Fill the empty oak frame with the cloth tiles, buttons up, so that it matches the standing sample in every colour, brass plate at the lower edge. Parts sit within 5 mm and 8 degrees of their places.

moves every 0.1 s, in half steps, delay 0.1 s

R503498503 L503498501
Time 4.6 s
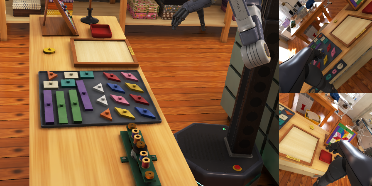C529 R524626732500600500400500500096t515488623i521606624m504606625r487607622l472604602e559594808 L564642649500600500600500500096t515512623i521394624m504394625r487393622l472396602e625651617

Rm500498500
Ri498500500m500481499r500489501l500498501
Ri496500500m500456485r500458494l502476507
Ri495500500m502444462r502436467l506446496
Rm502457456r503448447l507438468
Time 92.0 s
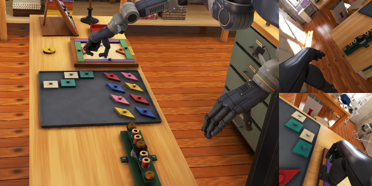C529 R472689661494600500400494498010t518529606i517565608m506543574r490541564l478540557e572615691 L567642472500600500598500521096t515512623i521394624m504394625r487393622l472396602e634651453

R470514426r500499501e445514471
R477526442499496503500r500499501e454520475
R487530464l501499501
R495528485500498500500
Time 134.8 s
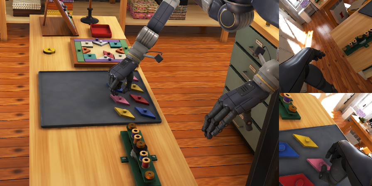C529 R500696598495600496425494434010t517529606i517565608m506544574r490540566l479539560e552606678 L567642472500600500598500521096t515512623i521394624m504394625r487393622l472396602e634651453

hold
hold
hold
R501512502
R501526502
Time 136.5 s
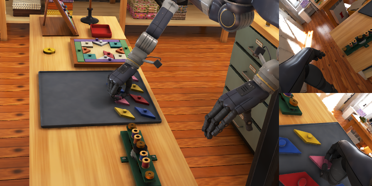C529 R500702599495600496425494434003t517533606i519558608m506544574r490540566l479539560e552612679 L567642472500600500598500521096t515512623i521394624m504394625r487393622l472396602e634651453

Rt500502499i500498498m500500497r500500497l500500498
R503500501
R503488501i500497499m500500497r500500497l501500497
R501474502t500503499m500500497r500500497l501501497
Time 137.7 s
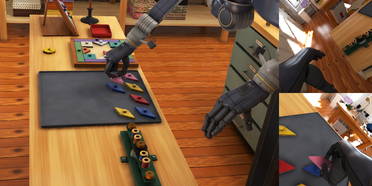C529 R494689622495600497410494456002t517534606i519558608m507544566r491541559l479541553e564600685 L567642472500600500598500521096t515512623i521394624m504394625r487393622l472396602e634651453

R477500598500528500500
R477500598500528500500
R477498600503530501500
R477498598503530501500e519496507
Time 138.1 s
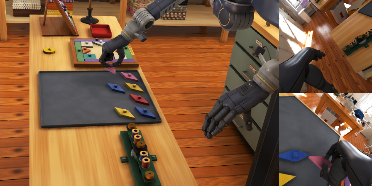C529 R489690644494600498403494477003t517534606i519558608m507545565r490541558l479541553e572601689 L567642472500600500598500521096t515512623i521394624m504394625r487393622l472396602e634651453

R477498598500528500500
R477498598500528500500
R477500600500530500500e506508504
R477500598500530500500e501506502
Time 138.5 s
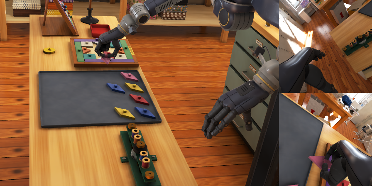C529 R483690665494600500400494499003t517534606i519558608m507545565r490541558l479541553e576601691 L567642472500600500598500521096t515512623i521394624m504394625r487393622l472396602e634651453

R478500595500528500500e496510501
R480500588503528501500e494512500
R482506575503528501500e487514498
R487516559500528500500e482512495
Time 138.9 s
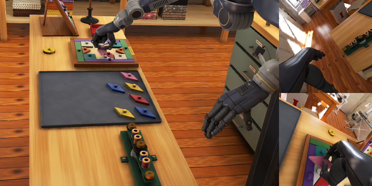C529 R478690686494600501402494521003t517534606i519558608m507545565r490541558l479541553e576603691 L567642472500600500598500521096t515512623i521394624m504394625r487393622l472396602e634651453

R493520536500522500500
R497522516503514501500
R501514504
hold
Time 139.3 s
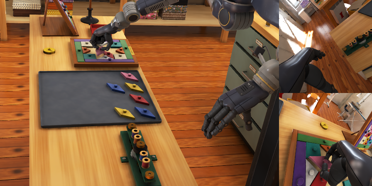C529 R476695692494600502406494534003t517534606i519558608m507545565r490541558l479541553e572606690 L567642472500600500598500521096t515512623i521394624m504394625r487393622l472396602e634651453

R502498499500500500500
R502498499
hold
hold
R503504503500502500500
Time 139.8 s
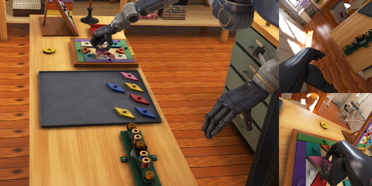C529 R476695692494600502406494534003t517534606i519558608m507545565r490541558l479541553e572607690 L567642472500600500598500521096t515512623i521394624m504394625r487393622l472396602e634651453

R504510505500504500500
R503514503500504500500
R502512499
R502512499
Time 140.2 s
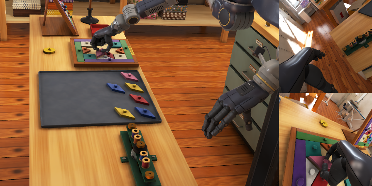C529 R476698693495600502407494537003t517534606i519558608m507545565r490541558l479541553e571608690 L567642472500600500598500521096t515512623i521394624m504394625r487393622l472396602e634651453

R502512499e501516502
R501508497e506522504
R501502496501502502500e508516504
R503500497e505510503
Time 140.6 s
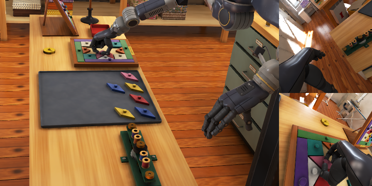C529 R476700693494600502407494537003t517534606i519558608m507545565r490541558l479541553e572611691 L567642472500600500598500521096t515512623i521394624m504394625r487393622l472396602e634651453

R503502497500500500500t500502499i500497498
Rt500501500i500499500
Rt500499500i500501500
Rt500497500i500502500
Rt500497501i500503500
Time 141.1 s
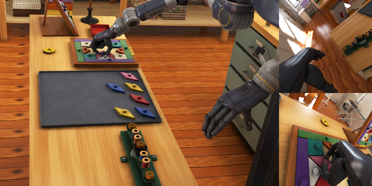C529 R476700693494600502407494537004t517533606i518559608m507545565r490541558l479541553e572613691 L567642472500600500598500521096t515512623i521394624m504394625r487393622l472396602e634651453

Rt500498500i500502500
R502496499t500496500i500504500
R502488499t501495500
R504476499t500497501i499503500m500500501r500500501l500500501
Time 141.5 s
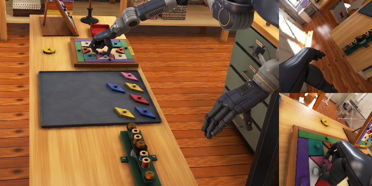C529 R476700692494600502407494537009t517530606i518562608m507545565r490541558l479541553e572612691 L567642472500600500598500521096t515512623i521394624m504394625r487393622l472396602e634651453

R508460491500504500500t500500501m500499505r500500502
R516450478500510500500m500500506l500499502
R530458450500516500500m500500506r500500502e508462498
R543474425500518500500m500500504r500500502l501498503e508470498
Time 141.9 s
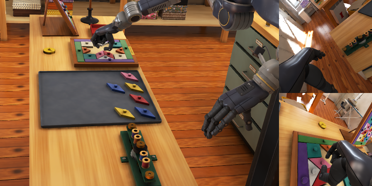C529 R479691689494600503409494542011t517529607i517564608m507544570r490541560l478540555e574608691 L567642472500600500598500521096t515512623i521394624m504394625r487393622l472396602e634651453

R550490415500520500500r500500502l501499503e501486497
R552496412500520500500r500500502l501499503e493502498
R551498410500520500500m500500501r500500502l500500502e484508497
R553500410499520498500r500500502e469508489
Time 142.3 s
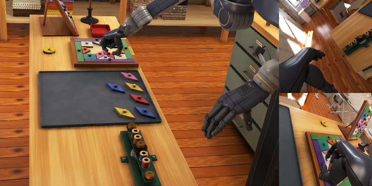C529 R491689668494600504418493556011t517529607i517565608m507544573r490541563l479539558e574604691 L567642472500600500598500521096t515512623i521394624m504394625r487393622l472396602e634651453

R553502410499520498500r500500502l500500501e462510487
R552500408499520498500l500500501e449514478
R552500408499520498500r500499501e442518475
R553502410499520498500r500499501e432524465
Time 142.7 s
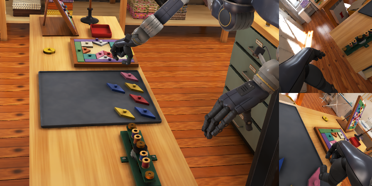C529 R501689650495600504426493567010t517529607i517565608m507544574r490541565l478539559e568606688 L567642472500600500598500521096t515512623i521394624m504394625r487393622l472396602e634651453

R554504411499520498500e428530458
R552506414499520498500e425536448
R544516427499520498500
R533528445499520498500
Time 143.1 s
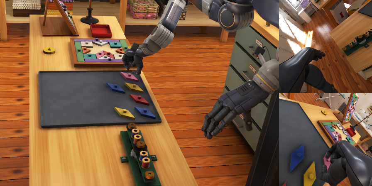C529 R512690632495600505437493577010t517529607i517565608m507544574r490540566l478539559e553612680 L567642472500600500598500521096t515512623i521394624m504394625r487393622l472396602e634651453

R519534469499516498500
R508530487499512498500
R505518496
R503506501
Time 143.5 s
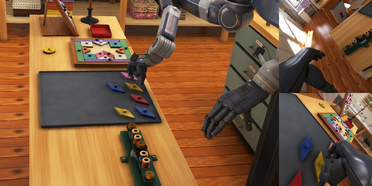C529 R515696626497600505446494584010t517529607i517565608m507544574r490540566l478539559e545622672 L567642472500600500598500521096t515512623i521394624m504394625r487393622l472396602e634651453

hold
hold
R503512501
R503526501e496510495
R502526499e493508490
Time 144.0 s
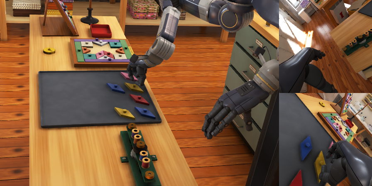C529 R515698626497600505446494584010t517529607i517565608m507544574r490540566l478539559e545623672 L567642472500600500598500521096t515512623i521394624m504394625r487393622l472396602e634651453

R500518500e496508493
R501510502
hold
hold
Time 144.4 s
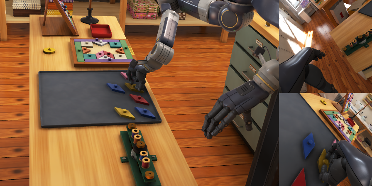C529 R515702625497600505446494584010t517529606i517565608m507544574r490540566l478539559e544624671 L567642472500600500598500521096t515512623i521394624m504394625r487393622l472396602e634651453

Rt500504500i500495500
Rt500505500i501494500
hold
Ri501494499
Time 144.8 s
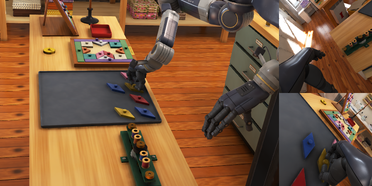C529 R515702626497600505446494584006t517531606i518561608m507544574r490540566l478539559e544624671 L567642472500600500598500521096t515512623i521394624m504394625r487393622l472396602e634651453

Rt500497501i500495500
Rt500498500i500499499
Rt501501499i501498498m500500498r500500498l501501498
R504502499500500500500m500500497r500500497
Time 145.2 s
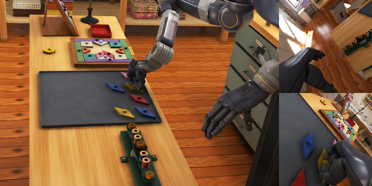C529 R515702626497600505446494584004t517531606i518558608m507544574r490540566l478539559e544624671 L567642472500600500598500521096t515512623i521394624m504394625r487393622l472396602e634651453

R504498499t501504499i501497499l501501497
R503486501m500500497r500500497
R501472504i500496499m500500497r500500497l500500498
R499454511500498500500m500500497l500500498
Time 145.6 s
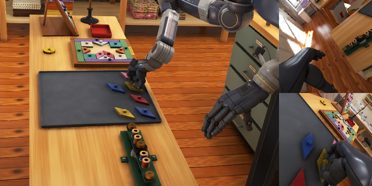C529 R515700626497600505446494584002t518533606i519558608m507544570r490540562l479540556e544624671 L567642472500600500598500521096t515512623i521394624m504394625r487393622l472396602e634651453

R493442523500494500500m500500497r500501497l500500498
R486454555500488500500e548444546
R477474585500484500500m500500498l500501498e574444560
R473488601500484500500e587450561
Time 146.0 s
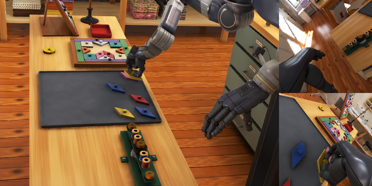C529 R513690634497600505441494580002t518534606i518558608m507544567r490541559l479540554e550615678 L567642472500600500598500521096t515512623i521394624m504394625r487393622l472396602e634651453

R472496603501484502500t499502499m500500499r500501499e588462552
R470498604501484502500e585468542
R470498604500484500500e577474530
R470498604500484500500e571478524
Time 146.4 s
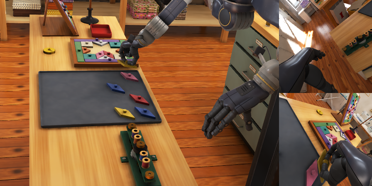C529 R506689657496600505431494572002t518534606i518558608m507544566r490542558l478541553e569606689 L567642472500600500598500521096t515512623i521394624m504394625r487393622l472396602e634651453

R472500601499482503500e559484515
R472498603501482502500e550486511
R472498603501484502500e536492507
R471498600501484502500e524488503
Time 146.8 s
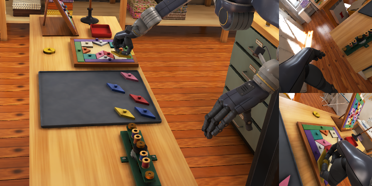C529 R499689680496600504422494563002t517534606i518558608m507544566r490542558l478541553e582602693 L567642472500600500598500521096t515512623i521394624m504394625r487393622l472396602e634651453

R473502595500484500500
R477508581498484501500
R483514564501484502500
R489522539501488502500e494512502
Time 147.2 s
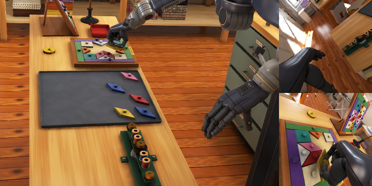C529 R493691699495600503415494553002t517534606i518558608m507544566r490542558l478541553e586601693 L567642472500600500598500521096t515512623i521394624m504394625r487393622l472396602e634651453

R497524518500492500500
R499514504
R502504499
hold
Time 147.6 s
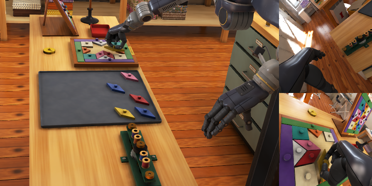C529 R492695703495600503413494548002t517534606i518558608m507544566r490542558l478541553e584603694 L567642472500600500598500521096t515512623i521394624m504394625r487393622l472396602e634651453

hold
hold
R498504501501498502500
R496510501503496501500
R498514501
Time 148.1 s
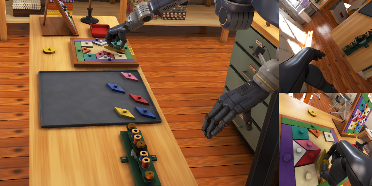C529 R492695703494600503412494548002t517534606i518558608m507544566r490542558l478541553e584604694 L567642472500600500598500521096t515512623i521394624m504394625r487393622l472396602e634651453

R500512500500498500500
R502512499
R502510499
R504506499
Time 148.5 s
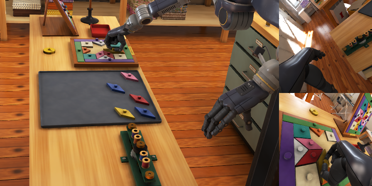C529 R491699703495600503411494546002t517534606i518558608m507544566r490542558l478541553e584607694 L567642472500600500598500521096t515512623i521394624m504394625r487393622l472396602e634651453

R506502498
R506502498500498500500
R506502498500496500500t500501499
R504500499i500499500
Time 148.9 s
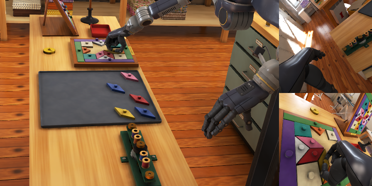C529 R492700703494600503411494546002t517534606i518558608m507544566r490542558l478541553e584608694 L567642472500600500598500521096t515512623i521394624m504394625r487393622l472396602e634651453

Rt500499500i500501500
Rt500497500i500502500
Rt500497500i500503500
hold
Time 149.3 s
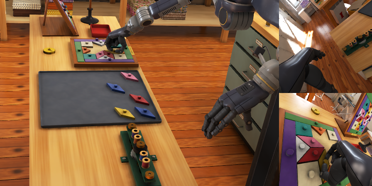C529 R492700703495600503411494545005t517532606i518560608m507544566r490542558l478541553e584608694 L567642472500600500598500521096t515512623i521394624m504394625r487393622l472396602e634651453

R502496499t500497500i500504500
R502488499t500497500i499503500
R501474497500498500500t500499500i499504499m500500503r500500502l500500502
R502458487500490500500i499502499m500499505r500500503l500500503e502460493
R503448470500482500500m500500506r500500504l500499503e505448490
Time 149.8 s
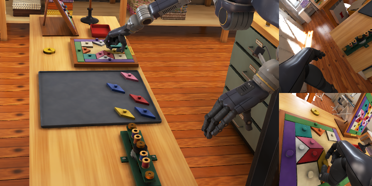C529 R492698702495600503410494544011t517528606i518564608m507544566r490542559l478541553e584606694 L567642472500600500598500521096t515512623i521394624m504394625r487393622l472396602e634651453

R505460437500476500500m499500505r499500503l500500503e506458492
R507478410500470500500l500500502e504474494
R507492397498466501500m500500502r500500502l500500502e509498501
R506496395498466501500r500500502e508516506
